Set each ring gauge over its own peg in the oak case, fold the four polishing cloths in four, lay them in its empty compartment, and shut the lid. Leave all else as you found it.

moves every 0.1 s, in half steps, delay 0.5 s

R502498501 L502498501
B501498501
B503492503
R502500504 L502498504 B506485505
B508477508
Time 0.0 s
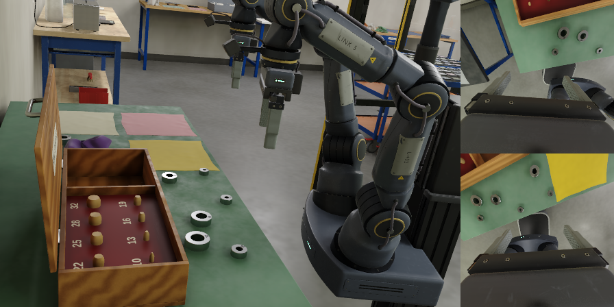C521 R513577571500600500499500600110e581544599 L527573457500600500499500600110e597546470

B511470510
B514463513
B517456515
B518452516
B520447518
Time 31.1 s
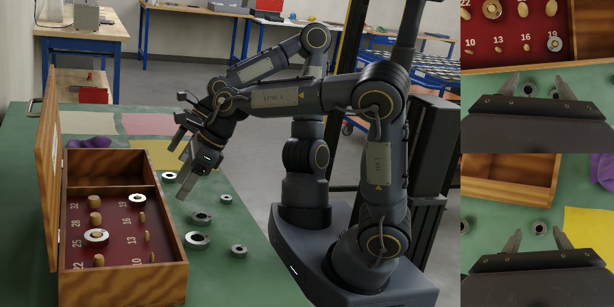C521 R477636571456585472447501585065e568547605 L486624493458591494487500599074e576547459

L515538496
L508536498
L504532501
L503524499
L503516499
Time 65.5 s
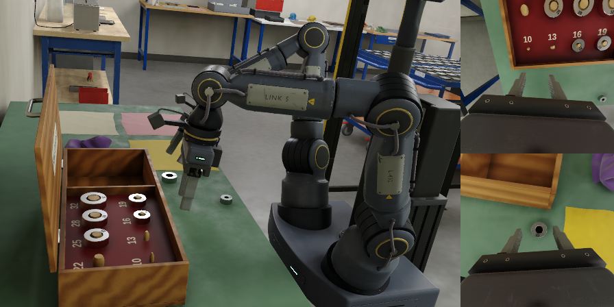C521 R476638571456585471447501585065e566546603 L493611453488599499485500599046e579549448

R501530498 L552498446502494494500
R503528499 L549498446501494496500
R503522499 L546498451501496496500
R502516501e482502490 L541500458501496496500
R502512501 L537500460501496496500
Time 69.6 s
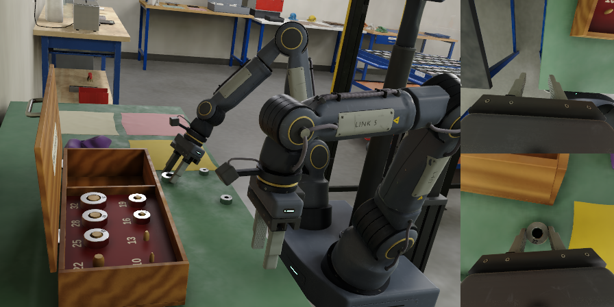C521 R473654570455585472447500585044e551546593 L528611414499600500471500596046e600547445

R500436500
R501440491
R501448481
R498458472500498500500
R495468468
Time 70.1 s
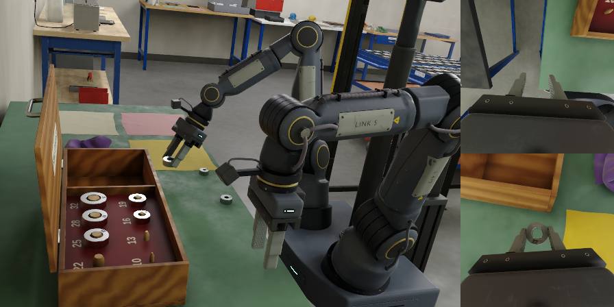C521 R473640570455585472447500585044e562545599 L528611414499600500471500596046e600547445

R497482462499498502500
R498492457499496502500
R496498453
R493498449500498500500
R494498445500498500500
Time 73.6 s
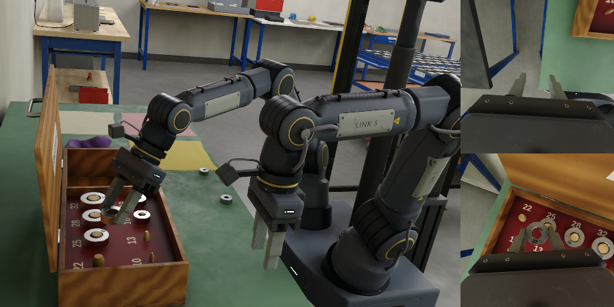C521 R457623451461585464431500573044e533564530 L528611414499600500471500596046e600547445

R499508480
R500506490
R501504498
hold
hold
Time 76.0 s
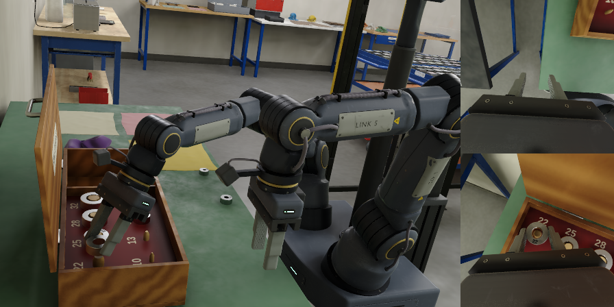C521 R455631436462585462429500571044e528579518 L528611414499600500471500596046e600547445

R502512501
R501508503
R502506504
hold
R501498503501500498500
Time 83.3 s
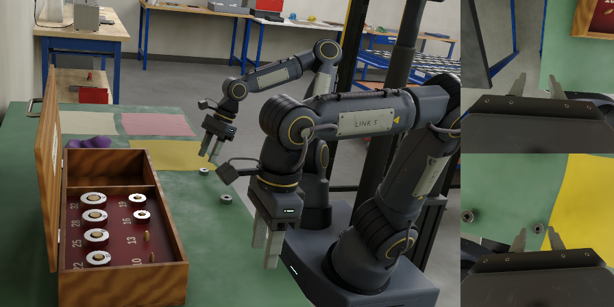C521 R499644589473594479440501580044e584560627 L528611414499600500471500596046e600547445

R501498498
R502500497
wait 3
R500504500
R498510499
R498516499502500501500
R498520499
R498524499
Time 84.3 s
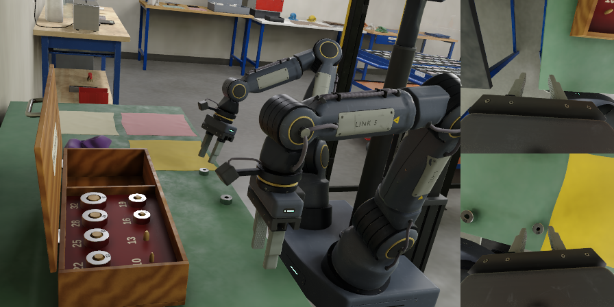C521 R499644589473594479440500580044e584560627 L528611414499600500471500596046e600547445

R498524499
R498524499
R500522500
R502516501
R503512499
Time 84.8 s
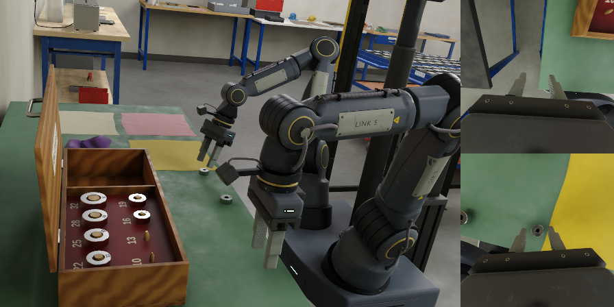C521 R498648589472594480440500580044e581558625 L528611414499600500471500596046e600547445

R503506499
hold
hold
R502498501500500500477
hold
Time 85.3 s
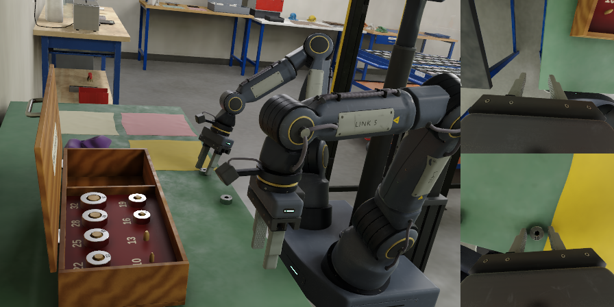C521 R498654589472594480440500580044e576556622 L528611414499600500471500596046e600547445

hold
hold
hold
hold
hold
R502500501500500500490
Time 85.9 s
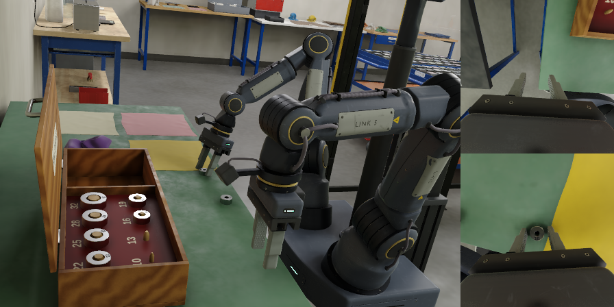C521 R498655589472594480440500580043e575556622 L528611414499600500471500596046e600547445

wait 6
R501488498
R501474498
R502462501
R502450501
R501442496
R501438488
R498438482e511510512
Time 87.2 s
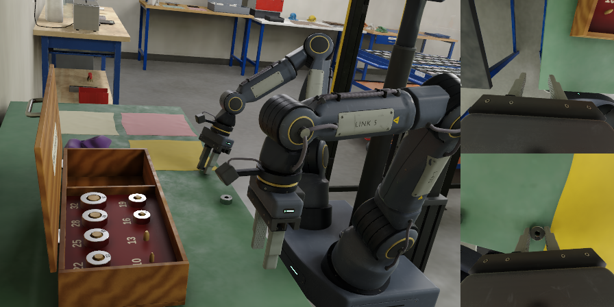C521 R498653589472594480440500580029e576556622 L528611414499600500471500596046e600547445

R496438473500498500500e502506508
R497442466e496500499
R496448463
R495458458
R496470453
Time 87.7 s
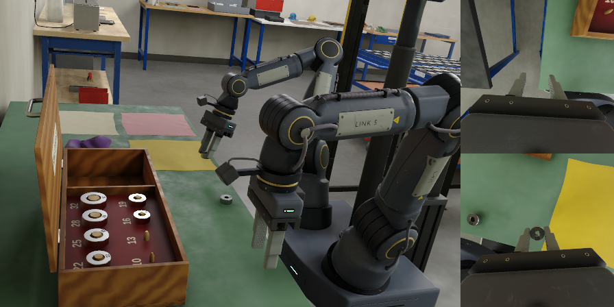C521 R498640588472594480440500580029e583559625 L528611414499600500471500596046e600547445

R495484448
R494494445
R493498439500498500500
R492500437
R490498433
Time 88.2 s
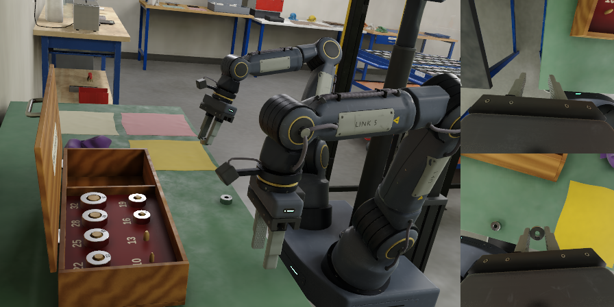C521 R496624577473594480439499579029e582559625 L528611414499600500471500596046e600547445

R493498429
R492498427499498502500
R492498424
R492498424
R491498421498498499500
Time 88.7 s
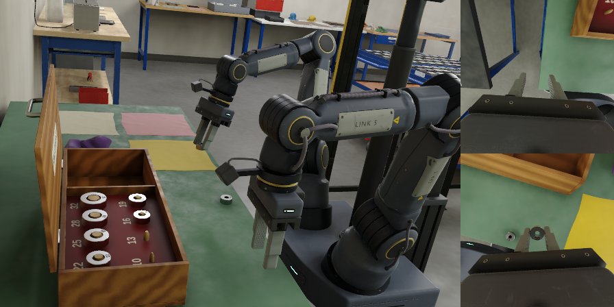C521 R494623560473594480439499579029e574552617 L528611414499600500471500596046e600547445

R490498418
R490498418
R490498416499498502500
R490498416e475492423
R490498416
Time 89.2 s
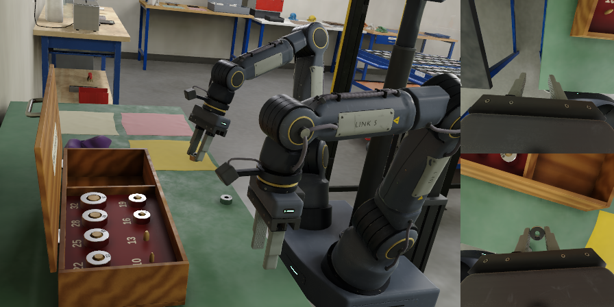C521 R491623539473594480438499578029e564546602 L528611414499600500471500596046e600547445

R490498416
R490498416500498500500
R490498418
R490498418
R490498423497498501500
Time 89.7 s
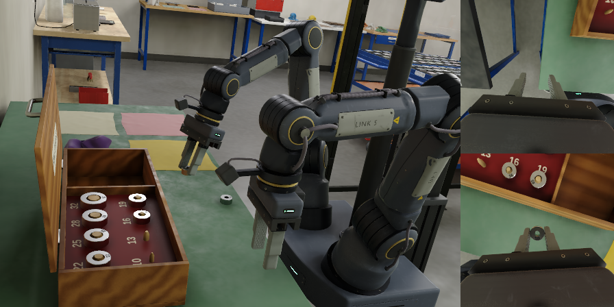C521 R488623516474594479437500578029e556542583 L528611414499600500471500596046e600547445

R492498424
R490498423
R490498426
R490498430
R492498434499498502500
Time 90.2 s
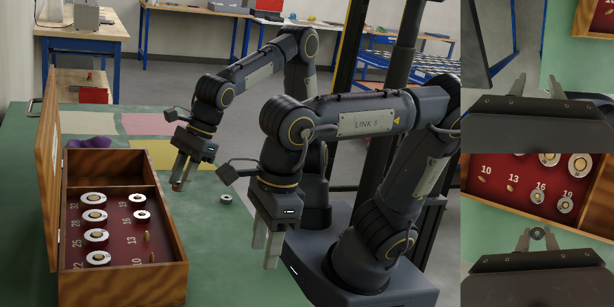C521 R485623492474594479436499577029e550544562 L528611414499600500471500596046e600547445

R493498439
R494498442
R492500444
R493500449500498500500
R493500454
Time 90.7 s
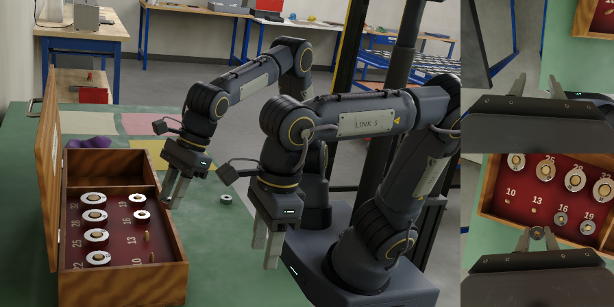C521 R482623471474594479435500576029e545550545 L528611414499600500471500596046e600547445

R494502459
R496506463
R497508469
R499510473
R499510480
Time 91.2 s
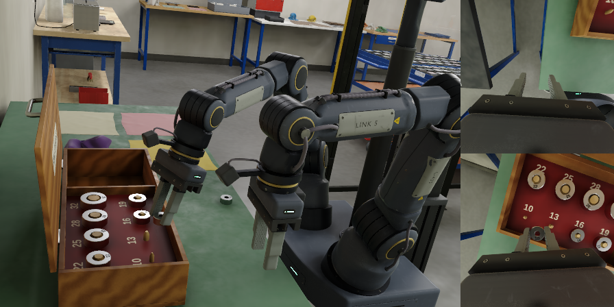C521 R480624455475594478434500575029e541558532 L528611414499600500471500596046e600547445

R500508490
R499504497
hold
hold
hold
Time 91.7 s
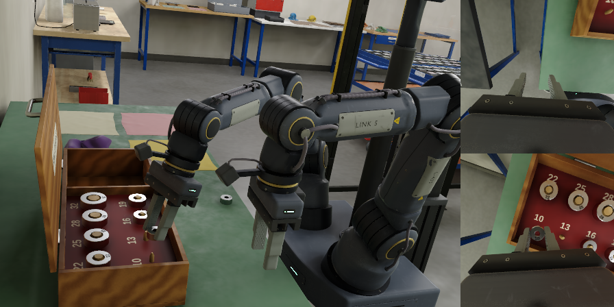C521 R479626445475594478434500575029e538566523 L528611414499600500471500596046e600547445

hold
hold
R501498506
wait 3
R503500502
R503504502
R502508501
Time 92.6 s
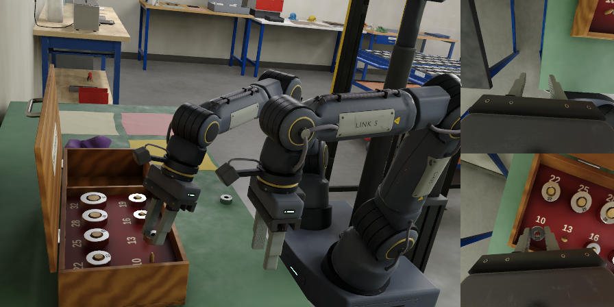C521 R479627444475594478434500575029e538567522 L528611414499600500471500596046e600547445

R502512501
R502516501497500501500
R503516502
R503516502
R502518501
R502518501
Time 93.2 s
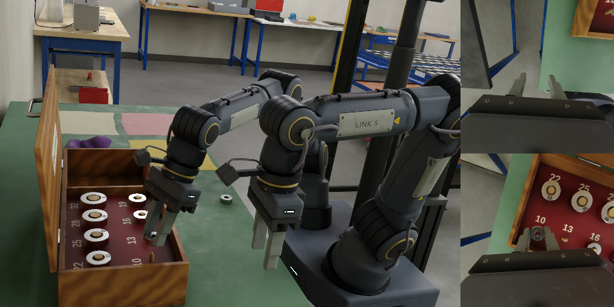C521 R479628444474594478434500575029e538567522 L528611414499600500471500596046e600547445

R501516503
R501514503
R502514504
R502510504
R502506504
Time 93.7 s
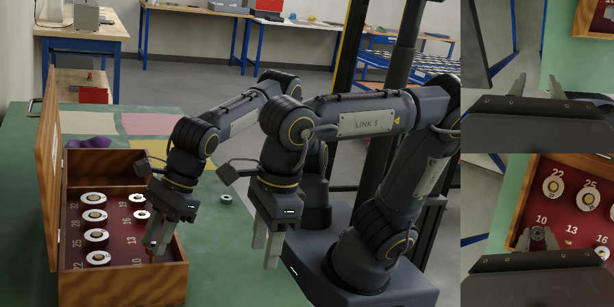C521 R479634444474594477434500575029e538568522 L528611414499600500471500596046e600547445

R502502504
hold
hold
R503498502500500500510
hold
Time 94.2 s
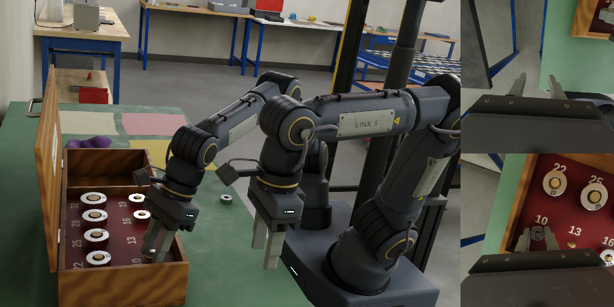C521 R479638444474594477434501575029e537568522 L528611414499600500471500596046e600547445

hold
hold
R501498503
hold
hold
R501488503
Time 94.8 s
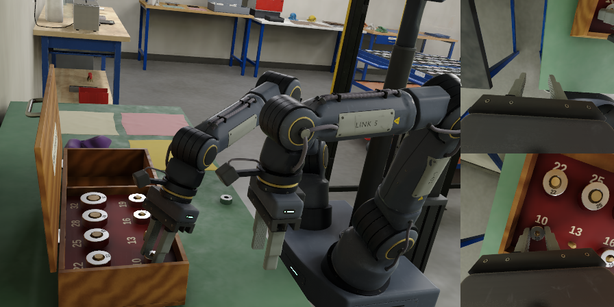C521 R479639444474594477434500575036e537568521 L528611414499600500471500596046e600547445

R501476503
R502464501
R503458502
R503454507
R504456512
R508464520
R511474530501500498503
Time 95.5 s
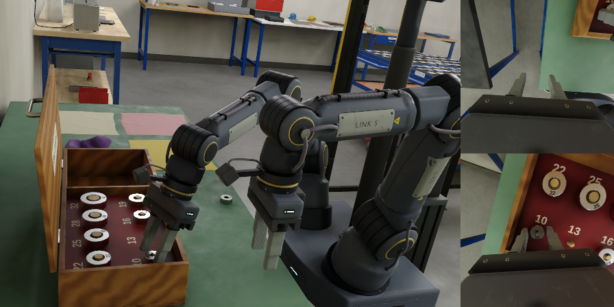C521 R479636444474594477434500575039e538568522 L528611414499600500471500596046e600547445

R516484537
R517494543503500499506
R518498548
R520498552501502498504e522468535
R523498559
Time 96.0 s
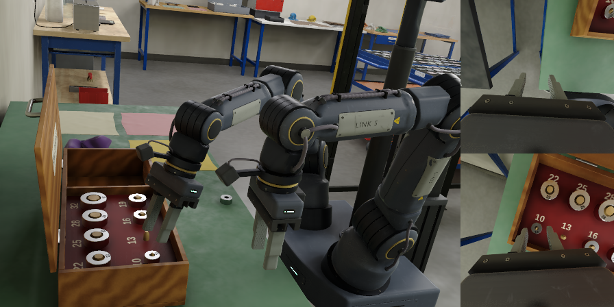C521 R480626445474594477434501575039e539565525 L528611414499600500471500596046e600547445

R525498563501502498503
R526498569
R529498571502500497500
R530498574502502497500
R529498578504502498500
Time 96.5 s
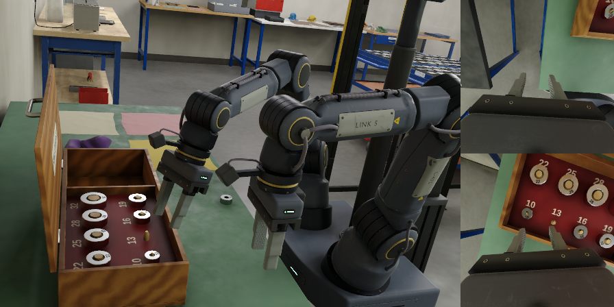C521 R484624458475594478435500576049e543556534 L528611414499600500471500596046e600547445

R530498581
R531498579502502497503
R533498583
R533498583502502497500
R531498582
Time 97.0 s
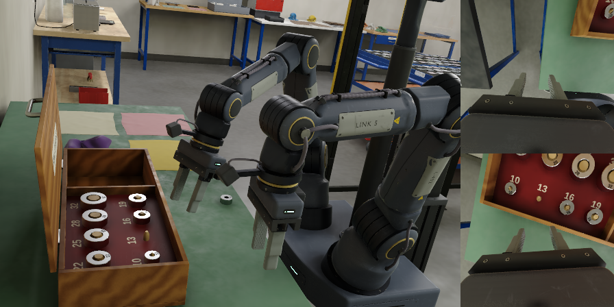C521 R490624474476595479435501576052e549547549 L528611414499600500471500596046e600547445

R531500582504502498500
R532500580504502498500
R530498576
R528498575502502497500
R528500572
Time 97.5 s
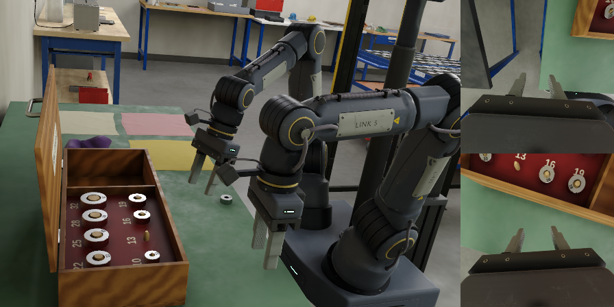C521 R499624498478596482437501577055e556542569 L528611414499600500471500596046e600547445

R527500567
R525500563504502498500
R523506559
R522514554
R520522548501500498500
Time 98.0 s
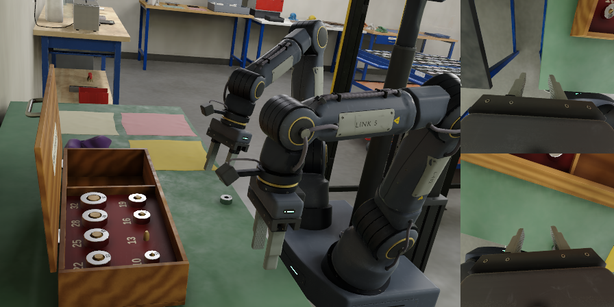C521 R507624519480597484438500578055e561543591 L528611414499600500471500596046e600547445

R518528541
R516534537501502498500
R513538531
R509538523
R507538515
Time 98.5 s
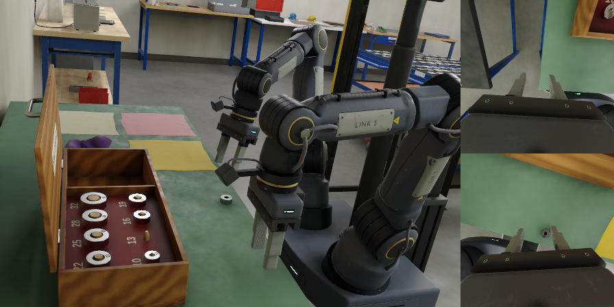C521 R513625536481597485439500579055e566548609 L528611414499600500471500596046e600547445

R504536508
R503532502
R502526501
R502518501
R502508501
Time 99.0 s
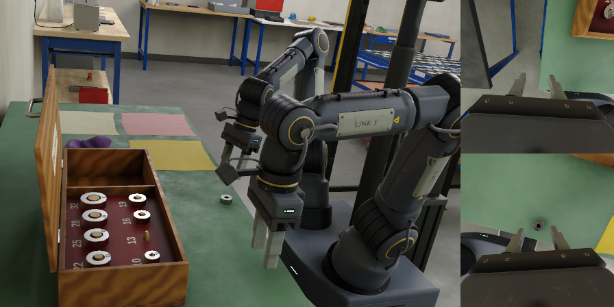C521 R517635545482597486439500579055e568551615 L528611414499600500471500596046e600547445

hold
hold
hold
hold
R501500498
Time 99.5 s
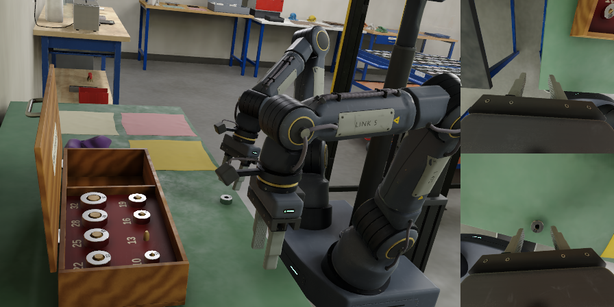C521 R517643546482597486439500580055e567549611 L528611414499600500471500596046e600547445

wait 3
R500504500
R500512500
R500518500501500498500
R500522500
R500526500
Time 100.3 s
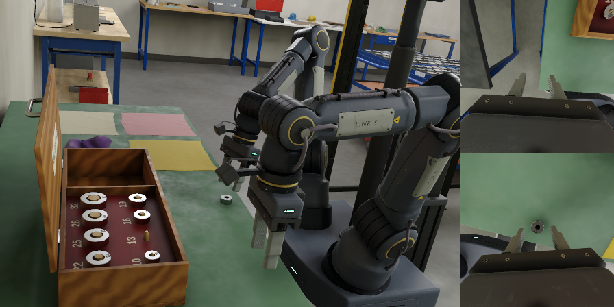C521 R517644546482597486439500580055e567549610 L528611414499600500471500596046e600547445

R500528500
R500526500
R502522501
R502518501
R502514501
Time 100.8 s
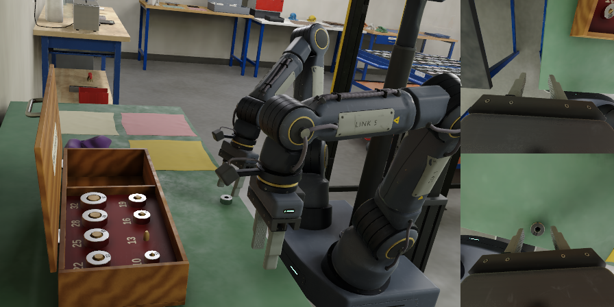C521 R517648546483598487439500580055e566547606 L528611414499600500471500596046e600547445

hold
R502500501
hold
R502500501500500500470
hold
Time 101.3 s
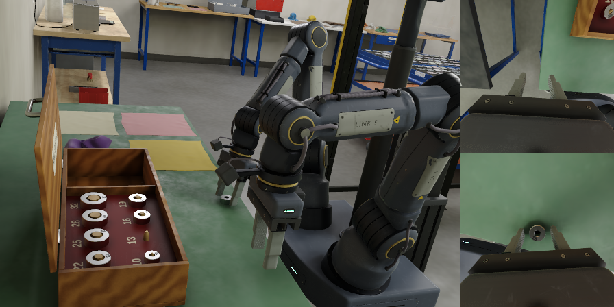C521 R516655545483598487439500580055e563545599 L528611414499600500471500596046e600547445

hold
hold
hold
hold
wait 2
R502486501
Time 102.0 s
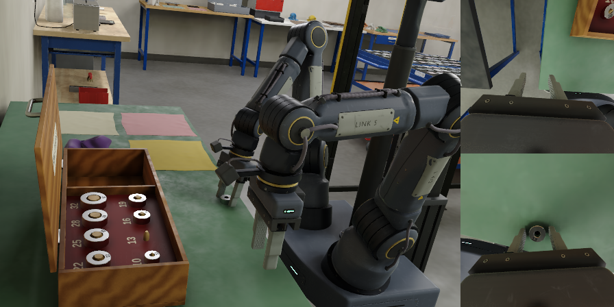C521 R516656546483598487439500580048e562544598 L528611414499600500471500596046e600547445

R502472501
R502460501
R502450501
R501440496
R497436491e507516536
R492434483
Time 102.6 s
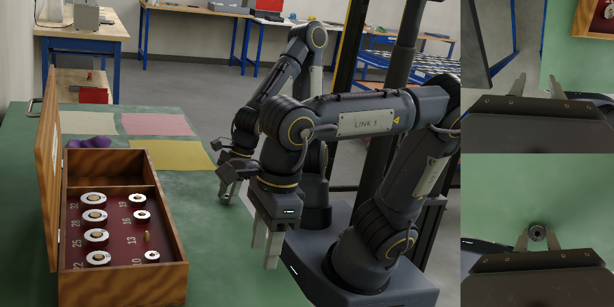C521 R516654545483598487439500580033e563545599 L528611414499600500471500596046e600547445

R488436475
R482440466
R479446459
R477458455
R475468449
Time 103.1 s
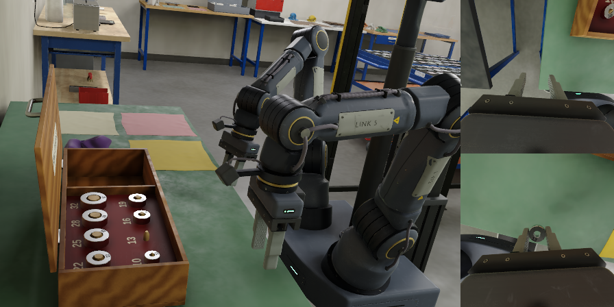C521 R516638544482598486439500580033e567549610 L528611414499600500471500596046e600547445

R471482444
R470494441499500502500
R468500437
R466498436
R464498432
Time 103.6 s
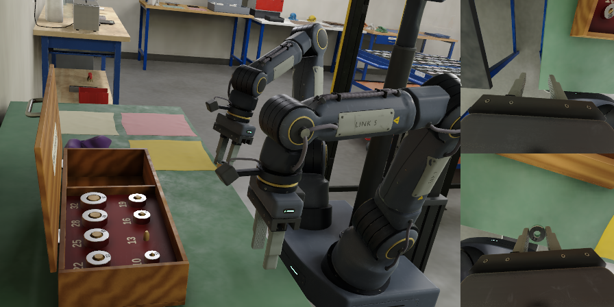C521 R510624533483598487439500580033e564546604 L528611414499600500471500596046e600547445

R463498431
R462498428
R464498429e478510419
R463498431
R464498429499500502500
